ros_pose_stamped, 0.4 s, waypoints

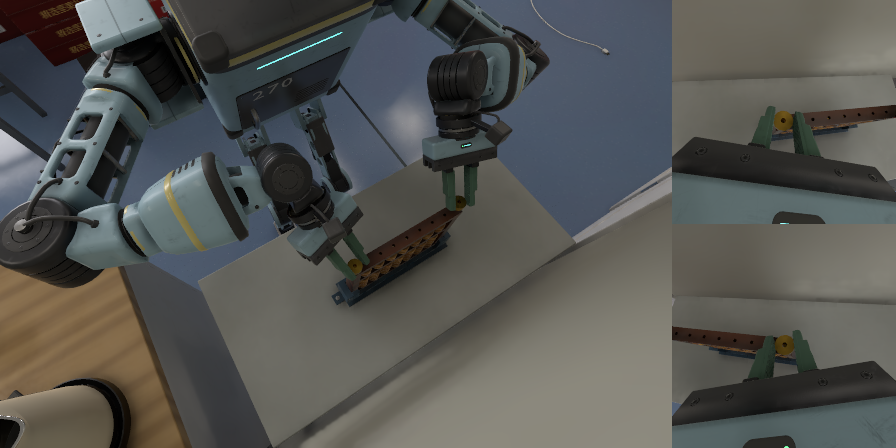R 521 -102 1021, 63 21 -75, 32 -95 0, 25. L 517 122 1031, 64 -18 -75, -28 -96 0, 25. Base. Camera 649 -208 1595, -34 19 -92, 51 86 -1
right_pose: {position: {x: 0.5205, y: -0.1021, z: 1.0215}, orientation: {x: -0.923, y: -0.149, z: -0.349, w: 0.057}}
right_gripper: {position: 0.0254}
left_pose: {position: {x: 0.5170, y: 0.1218, z: 1.0309}, orientation: {x: 0.925, y: -0.132, z: 0.353, w: 0.049}}
left_gripper: {position: 0.0254}
base: {forward: 0.0000, left: 0.0000, turn_left: 0.000}

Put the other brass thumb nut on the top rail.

right_pose: {position: {x: 0.5202, y: -0.1022, z: 1.0223}, orientation: {x: -0.923, y: -0.149, z: -0.350, w: 0.057}}
right_gripper: {position: 0.0005}
left_pose: {position: {x: 0.5181, y: 0.1214, z: 1.0254}, orientation: {x: 0.925, y: -0.132, z: 0.353, w: 0.049}}
left_gripper: {position: 0.0000}
base: {forward: 0.0000, left: 0.0001, turn_left: 0.000}
